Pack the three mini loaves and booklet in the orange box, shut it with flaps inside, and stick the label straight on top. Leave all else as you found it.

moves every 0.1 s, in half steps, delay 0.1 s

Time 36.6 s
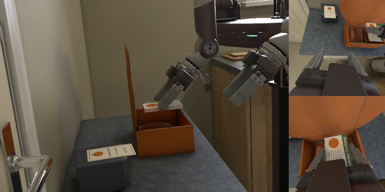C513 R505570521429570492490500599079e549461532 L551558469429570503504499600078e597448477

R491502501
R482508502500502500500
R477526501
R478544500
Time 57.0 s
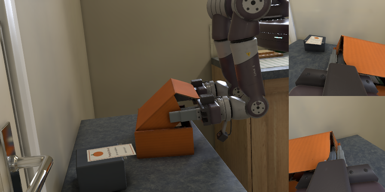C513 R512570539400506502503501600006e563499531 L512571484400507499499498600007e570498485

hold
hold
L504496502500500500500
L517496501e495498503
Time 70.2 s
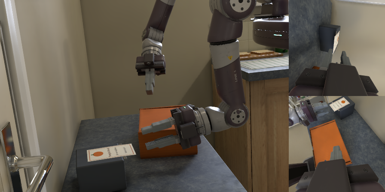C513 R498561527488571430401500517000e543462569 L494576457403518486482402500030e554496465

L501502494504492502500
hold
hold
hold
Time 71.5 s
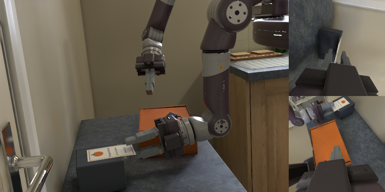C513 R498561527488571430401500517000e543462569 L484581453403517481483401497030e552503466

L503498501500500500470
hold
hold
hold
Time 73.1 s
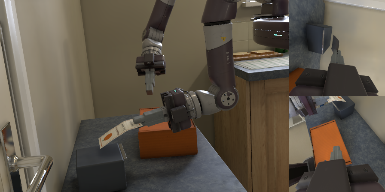C513 R498561527488571430401500517000e543462569 L490564457403518482482402497000e552486468

R503498501 L558486605498508501500
L565492620498510501500
L567494623501510502500
L571492626501510502500
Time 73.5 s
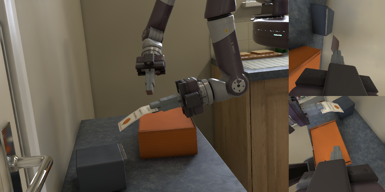C513 R498561527488571430401500517000e543462569 L502561478403518487482402498000e554482484

L570490624499512503500
L561494618499514503500
L548500605501514502500
L531502578500512500500
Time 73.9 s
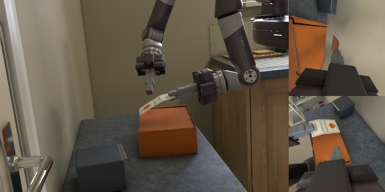C513 R498561527488571430401500517000e543462569 L515560503402517495483402500000e563482508

L518502548500508500500
L510500522
L504500507
hold
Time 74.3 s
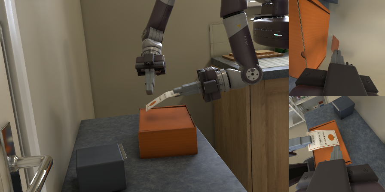C513 R498561527488571430401500517000e543462569 L518561512402517500483402501000e569482517

hold
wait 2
L502498496
hold
hold
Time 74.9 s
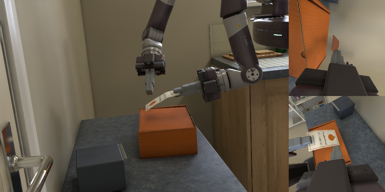C513 R498561527488571430401500517000e543462569 L518561512402517500483402500000e569482517

hold
L500508496
L499518491503500501500
L500524493
L502526496
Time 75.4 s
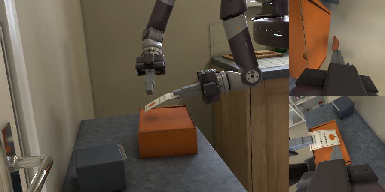C513 R498561527488571430401500517000e543462569 L518563511402517500483402500000e568485516

R502502489 L503526498
R502508477 L504526500
R501520457 L506528498
R499528439 L509526499
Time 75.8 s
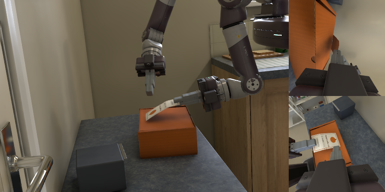C513 R498562525488571430401500517000e542463568 L518568511401517500483401499000e568491516

R500536426 L509524499
R500540426 L509520499
R501540442501502502500
R502538463
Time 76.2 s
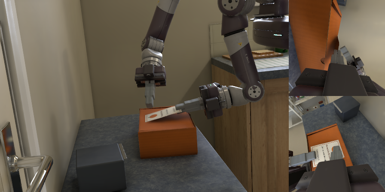C513 R498569511489571430401501517000e541470559 L519574510401517500483401499000e569496517

R502528485
R501520494
hold
R503510501 L502500499
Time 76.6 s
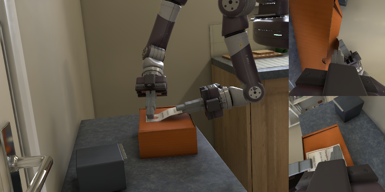C513 R498575506488571430401500517000e541476555 L519574511402517500483402499000e569496517

hold
hold
R502506499 L502494499500500500512
R502504499 L502490499
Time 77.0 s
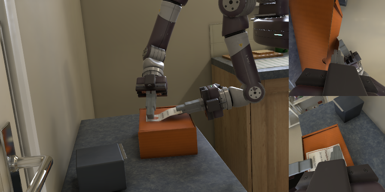C513 R498575506488570430401500517000e540476556 L519574511402517500483402499000e569496516

hold
L504494500
L514496500
L523498499
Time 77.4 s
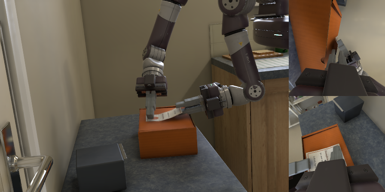C513 R498575506488571430402500517000e541476555 L519573510402517500483402499012e569495517

L530498495
R503502501 L532496487
R503492501 L522490467498500501500
R507482500 L509486451496502500500
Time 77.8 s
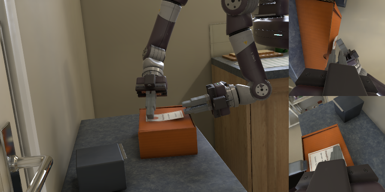C513 R498575506488571430402500517000e541476555 L525573509402518500482402499012e572495519

R523478499 L505486456489506498500
R541486497 L506486468481512496500
R549498499 L508484479469518492500
R545508500 L507480481460524490500
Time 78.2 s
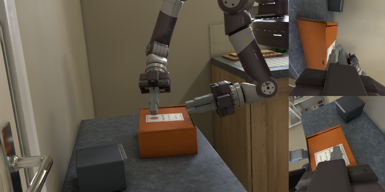C513 R502572506487571431402500518000e543471555 L526570501402520503481402508012e567493510

R529516501 L507476481454528487500
R512518500 L507476481448530486500
R504502500 L510478482446532487500
R507482500 L514480481448536488540
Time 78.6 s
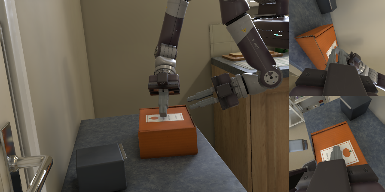C513 R508575506487571431402500518000e544472555 L528566497406531513477413543012e561483497

R526478500 L518480476448536488540
R542486499 L521482473447536491540
R548498500 L521486470448538493536
R543508501 L523488466450540492500
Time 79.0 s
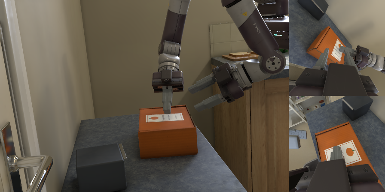C513 R512572506487571431402500518000e546468554 L531562493414545522486437577052e559471482

R526516500 L524490463450540492500
R512520500 L528490463451540493500
L528490463452540492500
R504504502 L530488465455540493500
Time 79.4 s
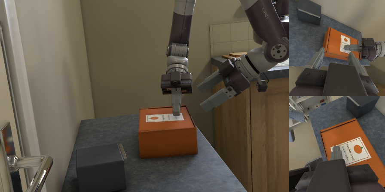C513 R518575506487571431402500518000e548470553 L536560486423558527509469594079e562460466

L527488468462534493500
L522490474468528494500
L514494481477520498500
L510496489487512499500
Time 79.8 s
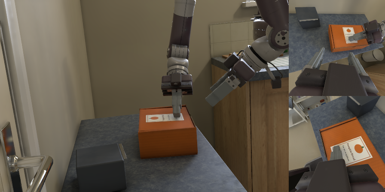C513 R518576506487571431402500518000e548470554 L542558479432568528533494594079e568450458

L504498495494504499500
hold
hold
hold
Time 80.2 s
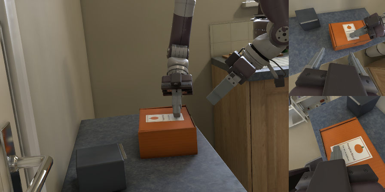C513 R518576506487571431402500518000e548470554 L542557477434570527538500593079e570449457

L503498501
R501498502
R501488502
R502474503500500500511
R504454514
R508440528500500500540
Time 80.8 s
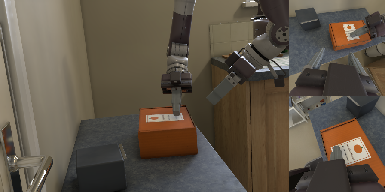C513 R518574506488571431402500518009e548468554 L542557477434570527538500593079e570449456

R513438551500500500540
R519442571499498498519
R521442581
R521444581e529450560
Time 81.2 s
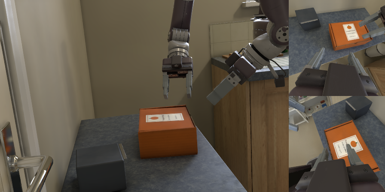C513 R520562516487571431402500518060e551456561 L543557477434570527538499593079e570449456

R521448577500500500500
R520452568
R515464550
R509478530
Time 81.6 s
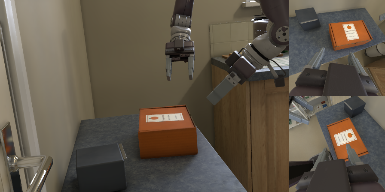C513 R524551532487571431402500518060e558446572 L543557477434570527538499593079e570449457

R504490514
hold
hold
R503498501
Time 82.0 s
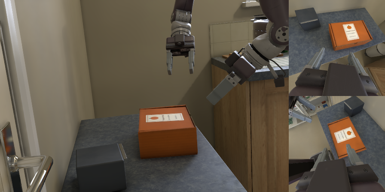C513 R525548536488571431402500518060e559443575 L542557477434570527538499593079e570449457

hold
hold
hold
hold
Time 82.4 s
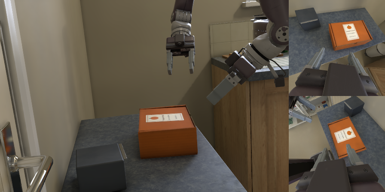C513 R525548536488571431402500517060e559443575 L543557477434570527538500593079e570449457

hold
hold
hold
hold
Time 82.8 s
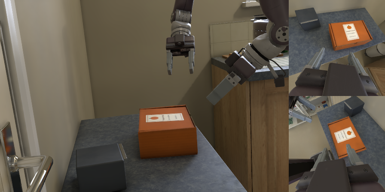C513 R525548536488571431402500517060e559443575 L543557477434570527538500593079e570449457

done
